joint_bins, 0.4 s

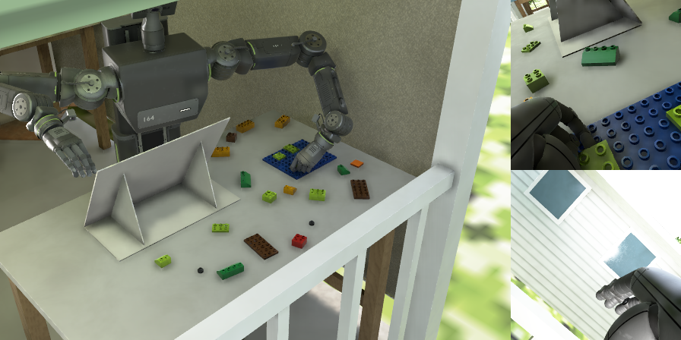R joints 42 107 -30 128 -98 28 -151, 470 -341 323, 48 13 -87, 84 22 50, 81, tips 13 -10 103, 18 89 104, 3 90 105, -11 90 102, -24 88 86. L joints 50 90 -81 105 125 -66 -70, 289 368 7, -38 -3 -92, -25 97 7, 17, tips 14 -19 91, 15 -58 91, 5 -38 53, -8 -36 47, -18 -35 43. Torso joints 672. Base. Camera 1668 -556 1077, -73 41 -55, 48 87 0

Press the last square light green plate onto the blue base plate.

128 127 129 128 128 129 128 255 128 128 128 128 128 128 128 128 128 128 128 128 128 128 128 128 127 128 127 128 128 128 5 129 126 127 128 129 126 128 128 128 128 128 128 128 128 128 128 128 128 128
